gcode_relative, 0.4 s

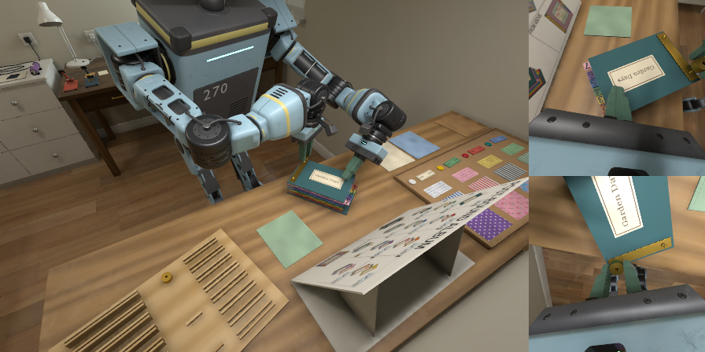R 408 65 88, 0 -1 -100, 18 -98 1, 24. L 548 99 67, -6 -69 -72, -96 25 -16, 0. Base. Camera 803 -449 600, -55 47 -69, 67 74 -3

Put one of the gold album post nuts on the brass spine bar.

T1 G91 G1 X-0.1 Y1.4 Z-3.4 A0.0 B0.0 C0.0 S0.0
